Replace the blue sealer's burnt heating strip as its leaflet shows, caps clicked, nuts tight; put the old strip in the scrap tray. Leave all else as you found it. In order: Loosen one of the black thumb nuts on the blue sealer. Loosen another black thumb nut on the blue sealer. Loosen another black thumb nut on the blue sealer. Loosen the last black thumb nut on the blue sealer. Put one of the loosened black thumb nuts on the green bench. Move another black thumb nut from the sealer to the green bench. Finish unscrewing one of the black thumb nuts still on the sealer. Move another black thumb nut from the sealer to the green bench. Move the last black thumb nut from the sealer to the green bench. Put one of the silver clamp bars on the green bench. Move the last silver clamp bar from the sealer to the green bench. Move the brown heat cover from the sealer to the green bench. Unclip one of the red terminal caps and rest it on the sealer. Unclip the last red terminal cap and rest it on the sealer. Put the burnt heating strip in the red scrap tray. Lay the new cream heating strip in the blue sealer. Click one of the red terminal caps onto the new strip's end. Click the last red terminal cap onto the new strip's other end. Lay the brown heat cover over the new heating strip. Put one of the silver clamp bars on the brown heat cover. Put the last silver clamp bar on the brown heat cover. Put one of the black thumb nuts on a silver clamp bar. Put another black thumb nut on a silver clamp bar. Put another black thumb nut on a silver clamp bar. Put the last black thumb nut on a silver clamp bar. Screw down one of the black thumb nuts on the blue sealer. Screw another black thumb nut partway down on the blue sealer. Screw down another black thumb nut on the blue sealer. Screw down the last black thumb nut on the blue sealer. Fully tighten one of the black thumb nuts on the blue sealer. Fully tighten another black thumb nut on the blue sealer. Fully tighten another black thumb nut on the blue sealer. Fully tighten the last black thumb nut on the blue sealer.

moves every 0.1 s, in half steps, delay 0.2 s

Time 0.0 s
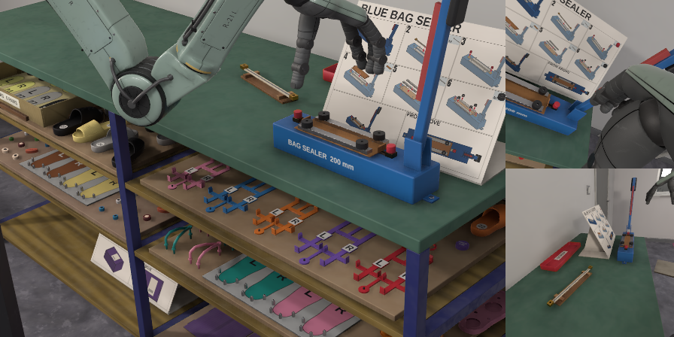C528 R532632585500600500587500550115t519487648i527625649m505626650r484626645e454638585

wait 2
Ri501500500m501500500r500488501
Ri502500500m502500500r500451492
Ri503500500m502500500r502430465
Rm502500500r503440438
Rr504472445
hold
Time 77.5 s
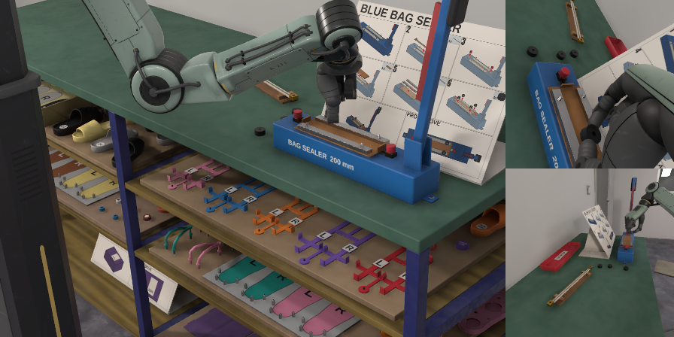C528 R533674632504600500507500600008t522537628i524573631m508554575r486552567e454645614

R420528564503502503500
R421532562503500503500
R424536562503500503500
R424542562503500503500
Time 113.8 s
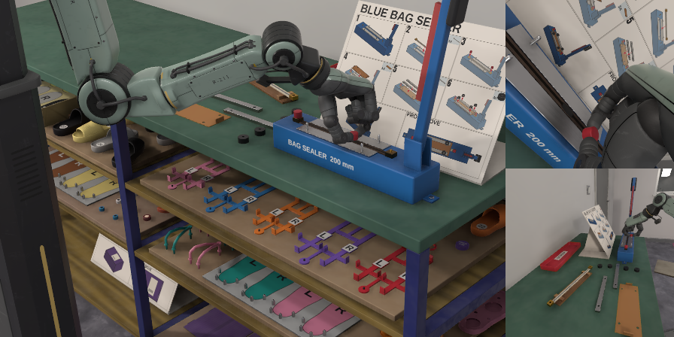C528 R546684623528593477572496569003t522539628i524569630m508554576r486551568e430651619

R500506500
R500502500
hold
hold
Rt501509497i502491496
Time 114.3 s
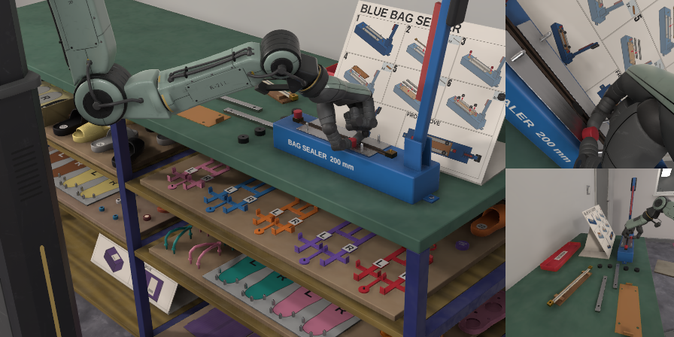C528 R546687623528593477572495569003t522539628i524569630m508554576r486551568e428652619

R500504500t500499500i500499500
Ri500501500
hold
Rt500500499i500501500
Rt500499499i500501500
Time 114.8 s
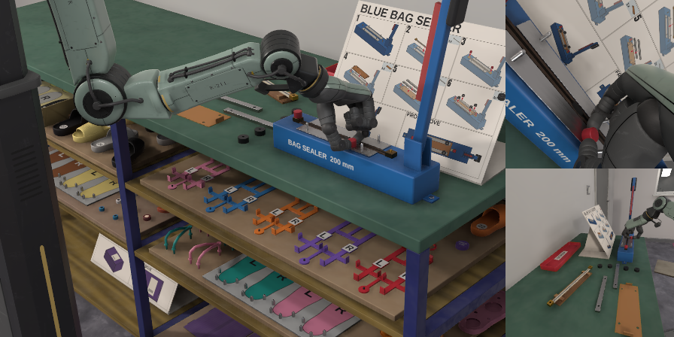C528 R546687623528593477572495569005t522538628i524570630m508554576r486551568e428652619

Rt500495500i499505501m500500501r500500501
Rt500493501i498510501m500499506r500498505
Rt500494501i498511501m500498509r500499506
R500498500t500499501i499509501m500498509r500499506
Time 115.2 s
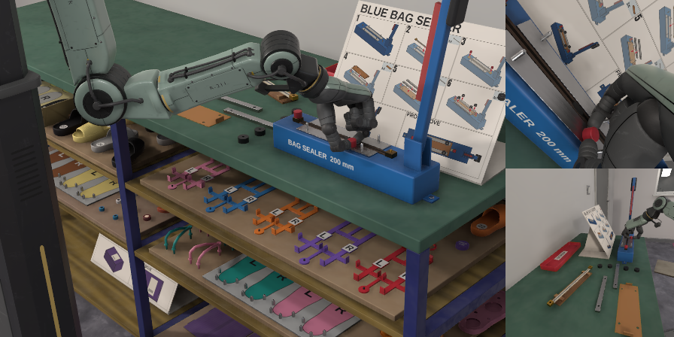C528 R546687623528593477572495569008t522536627i524571629m508554576r486551568e428652619

R500488500t500502501i499504501m500500507r500499506
R499476502t500501500i500499500m500501505r500498506
R490464515503500505500t500502500i500499500
R476458532508500512500t501505498i501495498m499500500r500500501
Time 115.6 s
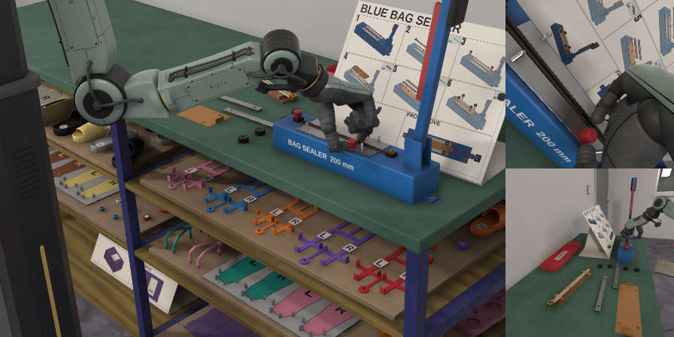C528 R546686623528593477572495569017t522531629i523583631m508552587r487549575e428652619

R463462552511500514500t500501500i500499500m500500501r500500501
R449472569513500516500t500501499i500498499m500499500
R442484577515500517500t500507497i501492497m500500498r500500498
R441492578515500517500t500500501i500498500m500500501r500501500
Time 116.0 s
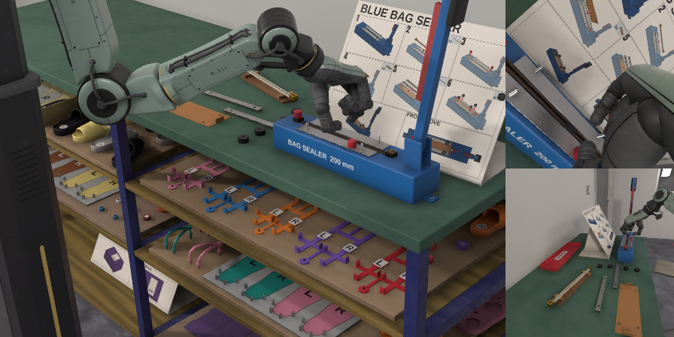C528 R541678630522596482572496569012t523535628i523579630m508553589r487548579e429651619

R442504577513500519500t501503499i501496499m500500499r500500499
R447514575513500519500t500496502i499503502m500500502r500500501
R456528560513500516500
R467538543513500513500r500500501
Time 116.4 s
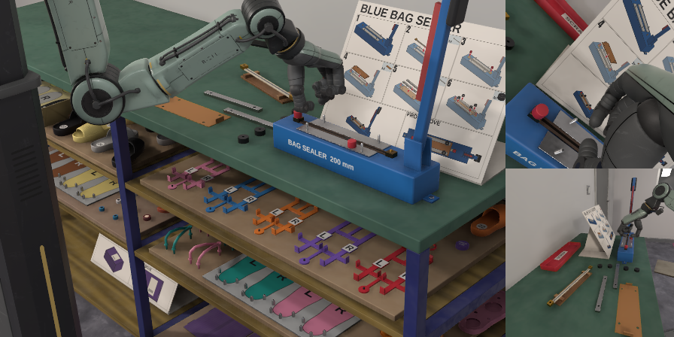C528 R528676648509599492573499569008t523537628i524576629m508552589r487549579e425652621

R482536522
R495528506503500503500
R500518500
R501508498
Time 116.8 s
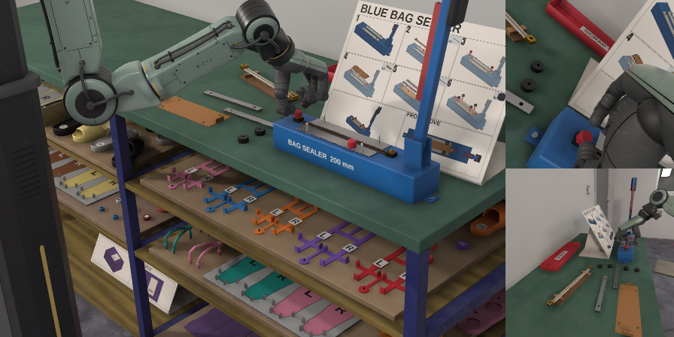C528 R520683658501600499573500569011t523535629i523578630m508552590r487548580e421652620

hold
hold
hold
R502502501t500503500i501497500
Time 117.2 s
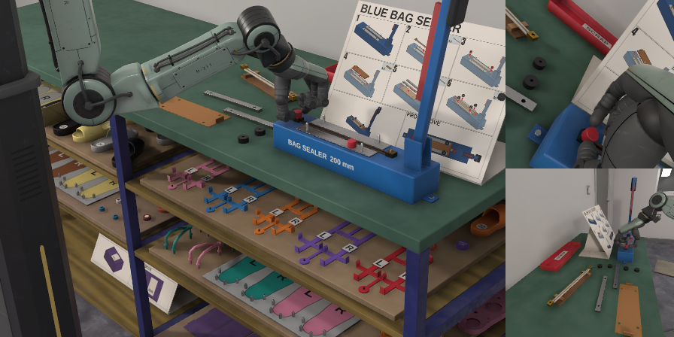C528 R520686658500600500573500568011t522535629i523578630m508552590r487548580e420652620

R502504501t500505500i501495500
R500504500
Rt500498500i500495500
Ri500495500
Ri500495500
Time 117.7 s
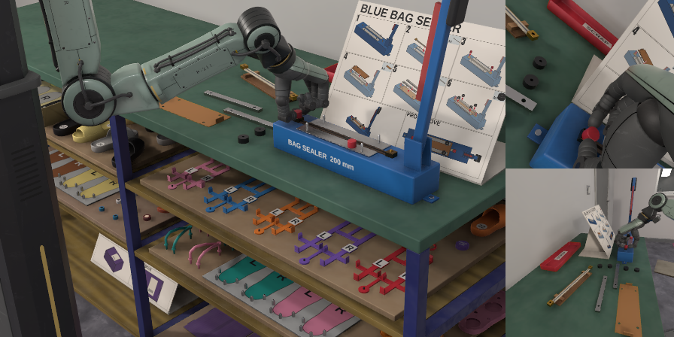C528 R520686658500600500573500569006t522538629i524574630m508552590r487548580e420652620

Rt500506498i501495497m500500498r500500499
Rt501514494i502490493m500499496r500500496
Rt502519491i503485490
Rt502516492m500500496r500500496
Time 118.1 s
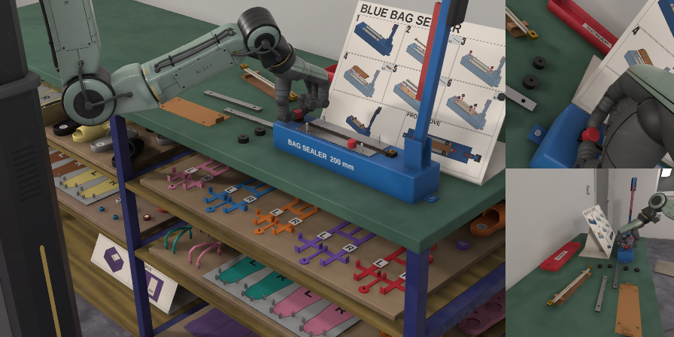C528 R521686658500600500573500569007t522535629i524570631m508552590r487548580e420652620

R500494500t502513495i503486493m500500496r500500497
R500488500t501509497i502490496m500500496r500500497
R500482500t501507497i502491496m500500496r500501497
R500480500t500506498i500492496m500500496r500501497
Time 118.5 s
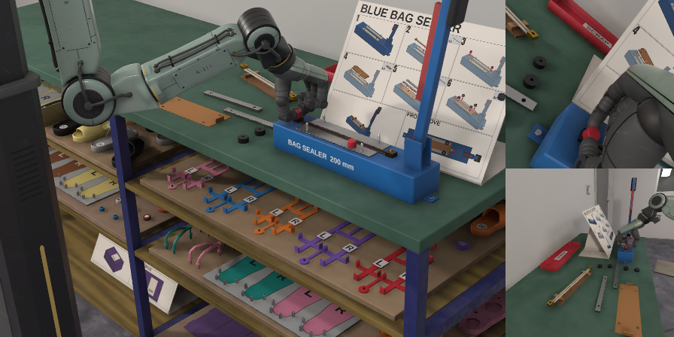C528 R520687658500600500573500569002t522539628i525570630m508552584r487549575e420652620

R499476502t501506498m500500496r500501497
R501472498m500500497r500501497
R511476480
R523484459501500498500m500501498r500501498
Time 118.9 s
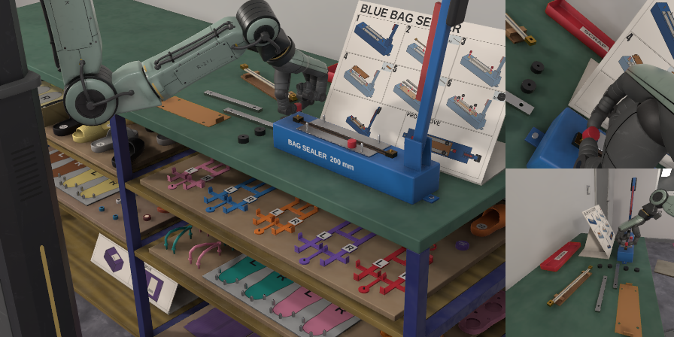C528 R520682658500600500573500568003t522539628i524570630m508552579r487550571e421652620

R534500440504500495500
R537518429504500495500
R532530438503500497500t501509496i502491495m500502499r500501499
R524536458503500497500t501511495i502489494
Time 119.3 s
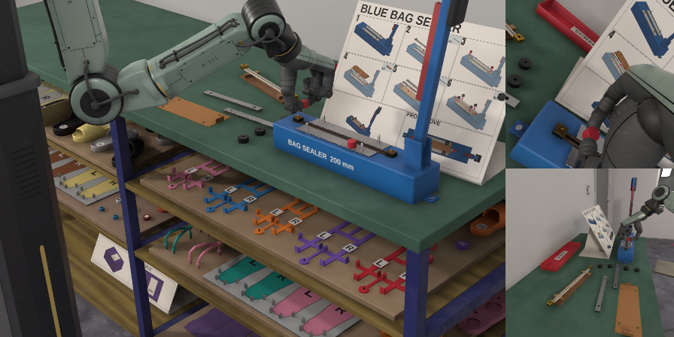C528 R525679650502600502573497569004t523538628i524570630m508553576r487551568e425652620

R512532479t501513495i502487493
R502524494t501514494i503486492
R497514500
R497508500t501509497i502490495m500500499r500501499
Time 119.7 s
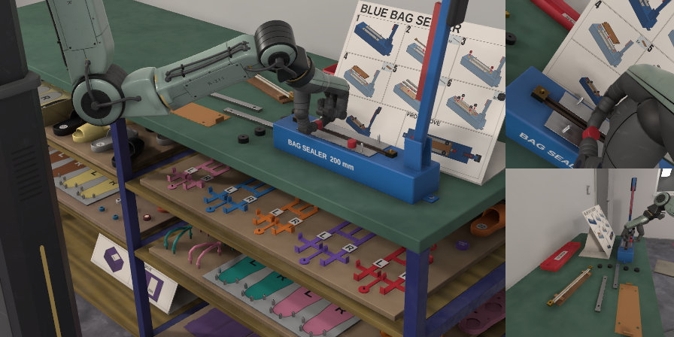C528 R530686640504600504573494569004t523539628i524570630m508554575r486552567e427652619

Rt501506498i501492496
R502500501
Rm500500501r500499501
hold
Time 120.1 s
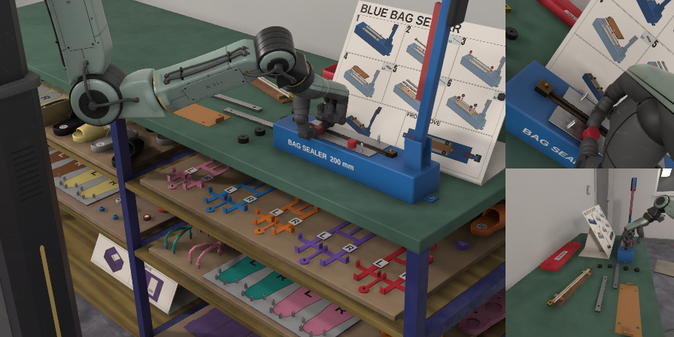C528 R530688640504600504573495569004t522539628i525570630m508554575r486553566e426652619

Rt501505498i501494497
R500500500t500502499i500498499m500500499r500501499
R500502500t500499500i500501500
hold
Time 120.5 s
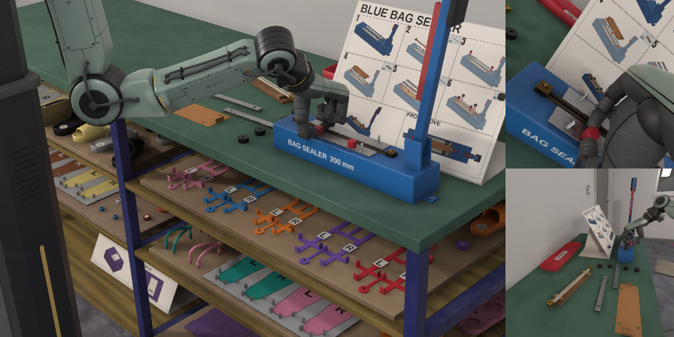C528 R530688640504600504573495568005t523538628i524570630m508554576r487552567e426652619

Rt500499500i500501500
Rt500499500i500501500
Rt500497500i500504500m500500501r500500501
Rt500494500i499509500m500499505r500498504
Rt500493501i499509500m500497509r500498506
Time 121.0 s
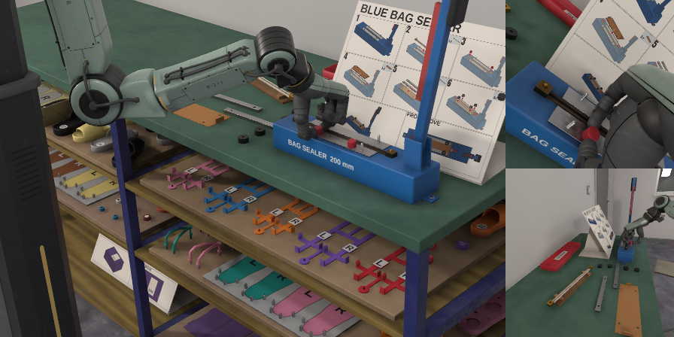C528 R530688640504600504573495568007t522537628i524572630m508554574r487553566e426652619

R500498500t500498501i498508501m500499510r500499506
R500496500t500502500i499503500m500499508r500499507
R500486500i500499500m500500506r500499506
R499476502t500501500m500500504r500498506
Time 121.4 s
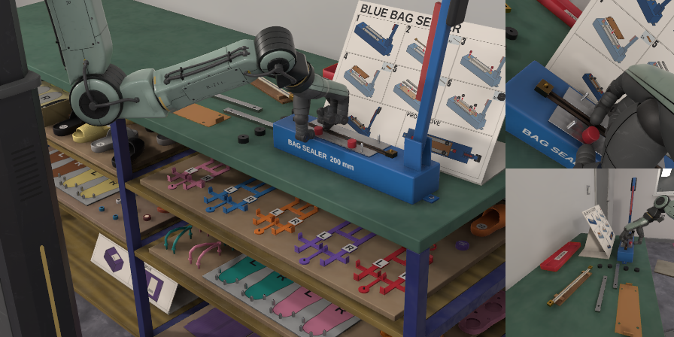C528 R530688640504600504573495569017t522531629i523582630m508552584r487551573e426652619

R493466515499500502500t500501500i500499500
R485462531497500503500t501507498i501494498m500500499r500499500
R471476554496500505500t500502500i500498500m500500501r500500501
R461498574496500505500t500505498i501494498m500500499r500500499
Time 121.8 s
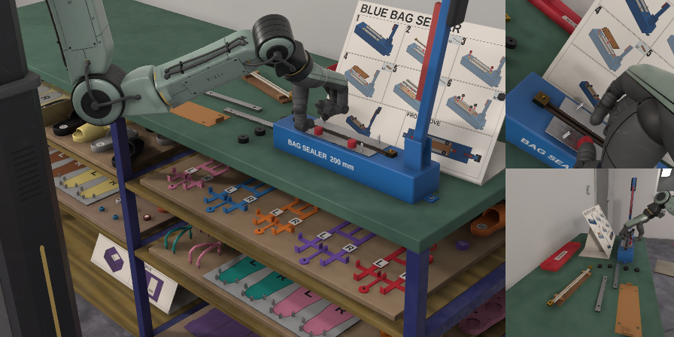C528 R529682642504600503573495568014t522533628i523580630m508552589r487549579e426652619

R463522568497500503500t499497501i499501501m500500501r500500501
R474534551499500502500i500501501
R486534527500500503500
R496526507t500499501
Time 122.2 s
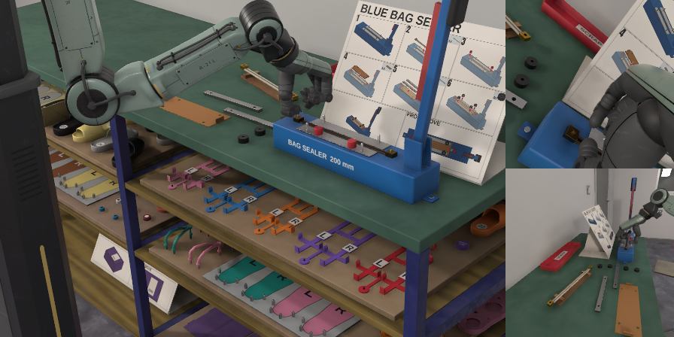C528 R522682655501600500573499568007t523538627i524575629m508552589r487549579e422652620

R500516500
R498508499
hold
hold
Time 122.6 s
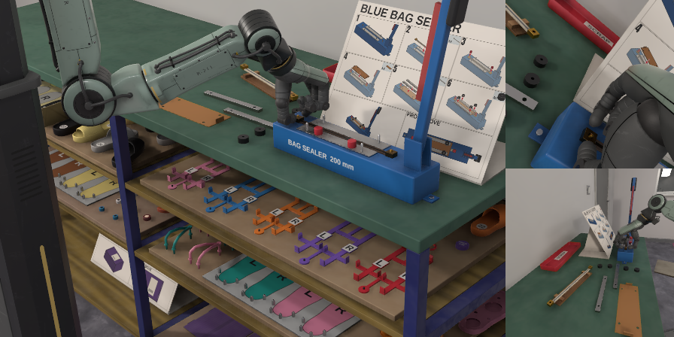C528 R521688659500600500573500568011t522535629i524577630m508552589r487549580e420652620

hold
R503502500t500504500i500497500
R503504500t500505500i500495500
hold
R500502500t500498500i500496501
